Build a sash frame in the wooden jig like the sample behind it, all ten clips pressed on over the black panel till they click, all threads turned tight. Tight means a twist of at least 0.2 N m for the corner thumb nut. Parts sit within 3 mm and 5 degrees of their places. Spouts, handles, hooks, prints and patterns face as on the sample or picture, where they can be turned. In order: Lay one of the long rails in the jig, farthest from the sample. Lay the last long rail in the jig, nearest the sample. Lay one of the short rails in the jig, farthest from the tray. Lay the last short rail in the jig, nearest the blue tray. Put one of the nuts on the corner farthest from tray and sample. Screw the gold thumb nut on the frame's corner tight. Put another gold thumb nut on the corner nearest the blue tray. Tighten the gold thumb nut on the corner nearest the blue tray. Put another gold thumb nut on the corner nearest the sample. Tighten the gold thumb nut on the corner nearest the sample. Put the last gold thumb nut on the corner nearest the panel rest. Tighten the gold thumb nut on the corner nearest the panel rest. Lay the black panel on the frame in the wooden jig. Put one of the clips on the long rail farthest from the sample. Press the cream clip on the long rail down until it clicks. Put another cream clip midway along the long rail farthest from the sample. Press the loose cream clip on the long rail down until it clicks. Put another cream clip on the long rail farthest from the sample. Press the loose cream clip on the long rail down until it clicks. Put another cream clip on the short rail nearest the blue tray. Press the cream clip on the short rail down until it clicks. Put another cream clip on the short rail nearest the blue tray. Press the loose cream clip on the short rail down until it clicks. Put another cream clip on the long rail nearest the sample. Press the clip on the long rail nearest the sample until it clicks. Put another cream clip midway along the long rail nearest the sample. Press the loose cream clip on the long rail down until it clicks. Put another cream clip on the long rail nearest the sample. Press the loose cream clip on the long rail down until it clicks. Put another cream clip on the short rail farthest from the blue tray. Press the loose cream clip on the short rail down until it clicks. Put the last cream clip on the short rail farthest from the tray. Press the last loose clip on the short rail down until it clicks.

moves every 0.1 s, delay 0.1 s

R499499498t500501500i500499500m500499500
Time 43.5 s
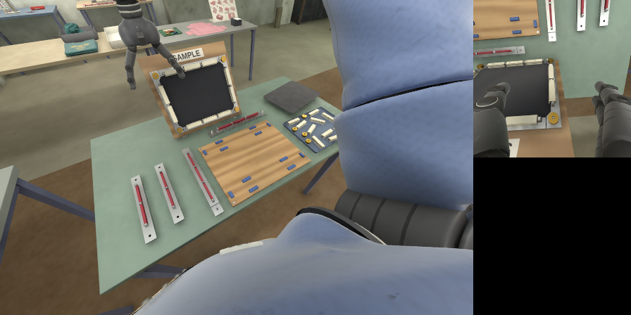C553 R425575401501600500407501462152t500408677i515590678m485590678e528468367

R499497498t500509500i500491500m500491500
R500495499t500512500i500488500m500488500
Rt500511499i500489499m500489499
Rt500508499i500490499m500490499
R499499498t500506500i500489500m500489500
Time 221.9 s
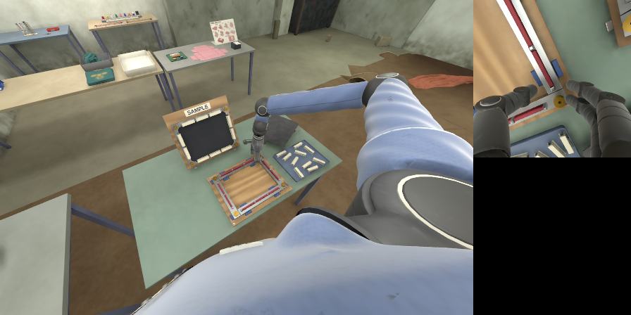C553 R528704401500600500498500600053t500461676i515536677m485537678e622574372

R518502494
R524499499
R529499499m500495499
R528499499m500487498
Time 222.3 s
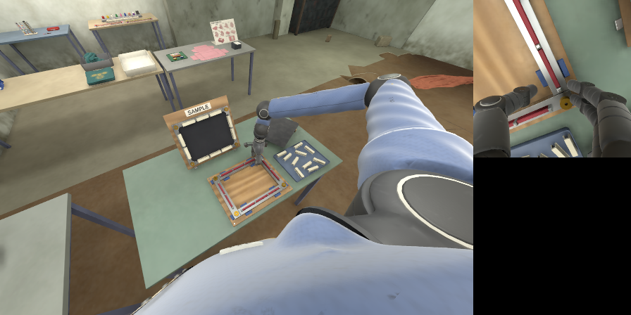C553 R534705400499600500497500600060t500461676i515537678m485549679e629573368

R523498502m500485498
R513497508m500489498
R498495511i500490499m500498500
R476493506i500491500m500502501e480500514
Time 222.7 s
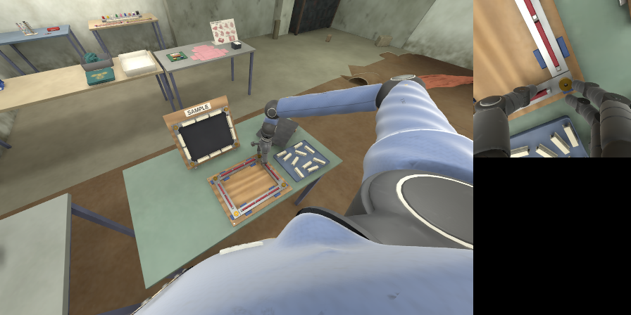C553 R540704403499600500498500600054t500461676i515541678m485534677e631572367

R460492498i500496500m500504501e471502519
R464499489i500500501e475506515
R481506484i500502500
R502506487
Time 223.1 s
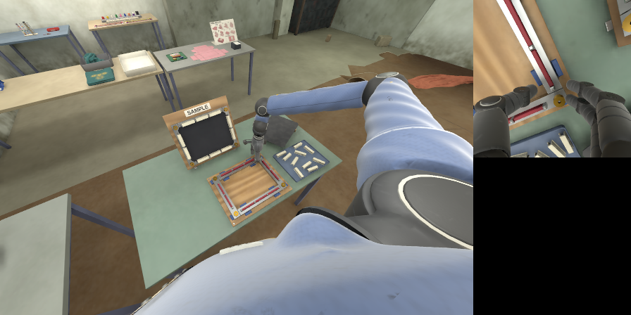C553 R528704401500600500498500600053t500461676i515536678m485537678e622574372

R517501494
R524499499
R530499499
R529499500m500487499
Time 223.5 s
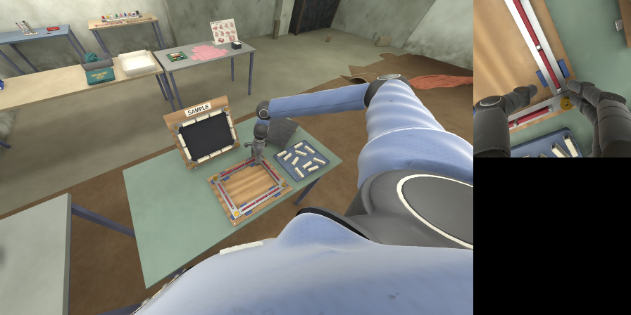C553 R534705400499600500497500600060t500461676i515538678m485549679e629573368

R523498502m500485498
R513497507m500489498
R502496511i500490499m500499500e495497504
R497496510i500490499m500502501
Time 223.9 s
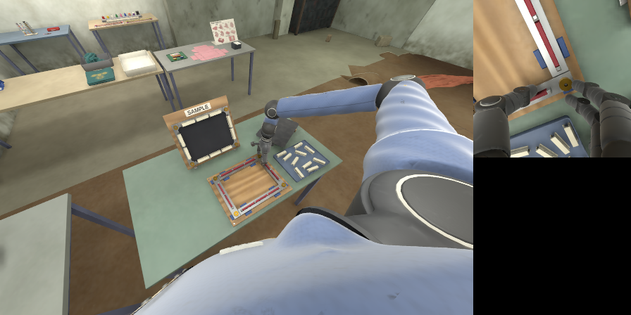C553 R540704403499600500498500600055t500461676i515542678m485534677e631572366

Ri500495500m500503501
R499499499i500499500m500502500
Ri500502500
R496498498m500501500
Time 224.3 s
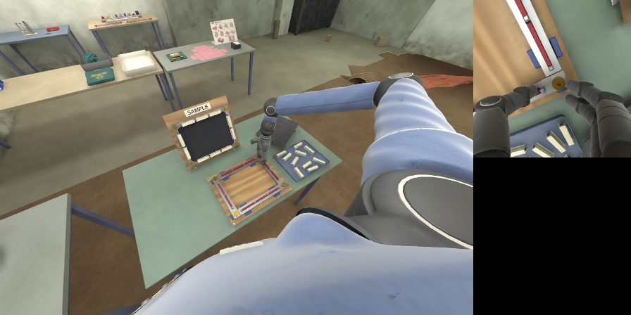C553 R540704405500600500498500600053t500461676i515536678m485537678e631571367

R478495496
R460494492501500499500
R463499487
R479506483
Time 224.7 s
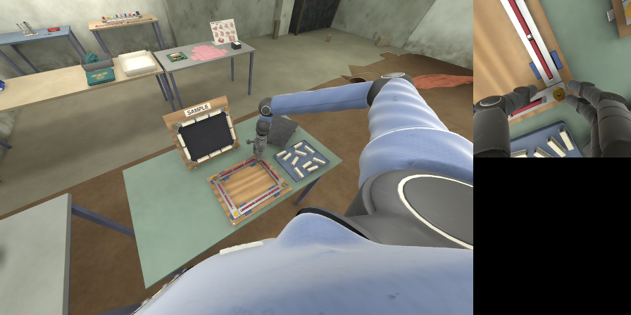C553 R529703403500600500498500600054t500461676i515537678m485537678e622574372

R502506487
R518501495e514496492
R524498499
R528499499
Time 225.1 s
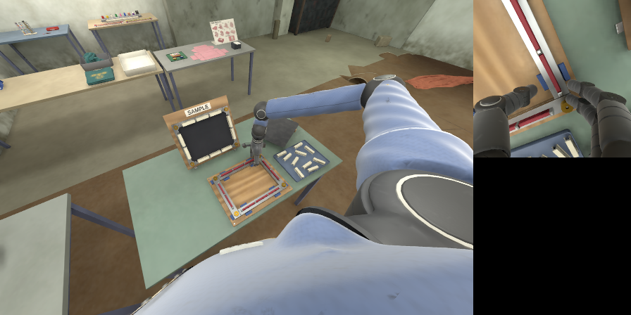C553 R530705400500600501497499600058t500461676i515537678m485545679e626574370

R528500499m500488498
R523498501m500484498
R513496507m500486498
R499495511i500491499m500496500
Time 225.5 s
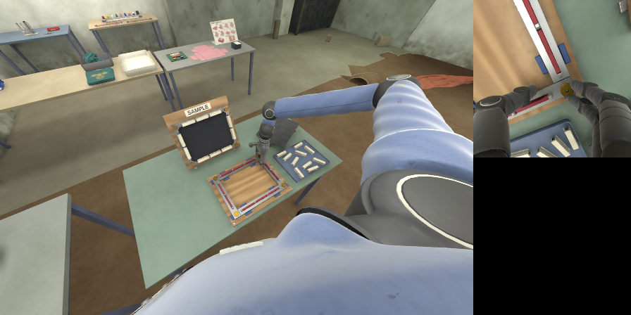C553 R540705401500600501498499600058t500461676i515546679m485536677e632572366

R476493507i500490499m500502501
R460492498i500495500m500504501e470504519
R464499489i500499500e474503516
R480506484i500501500e487505507
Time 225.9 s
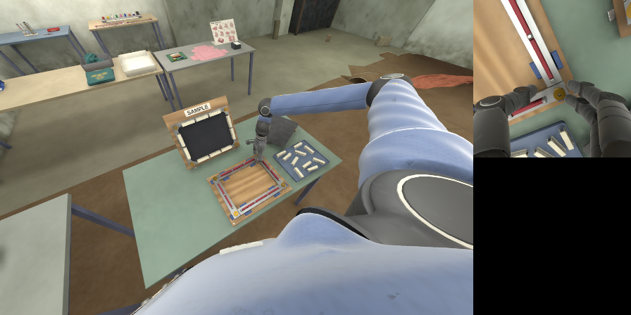C553 R529703403500600500498500600053t500461676i515536678m485536678e622573373

R502506487i500502500e505505496
R518501494
R525498499
R529499499
